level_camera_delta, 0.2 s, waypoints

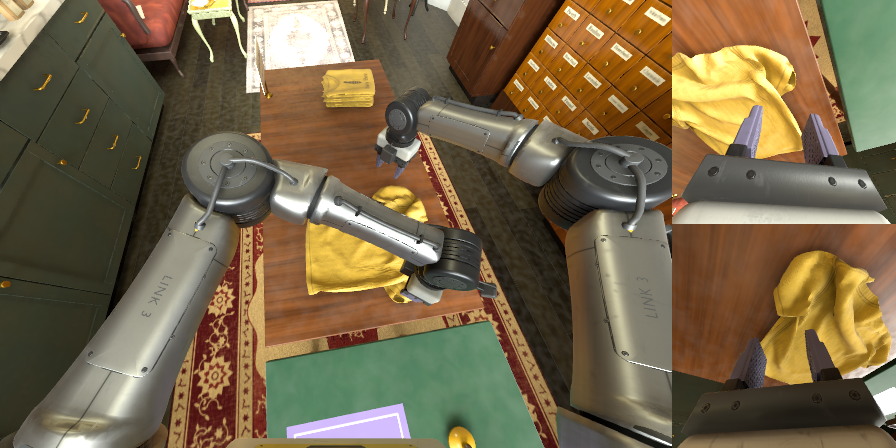R 153 497 423, 0 100 0, 76 0 -66, 50. L 174 498 99, 0 100 0, -49 0 -87, 50. Base. Head 0 64. Camera 653, 0 90 44, 100 0 0

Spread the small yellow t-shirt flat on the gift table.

R500523500500500500501 L500523500 B500500500
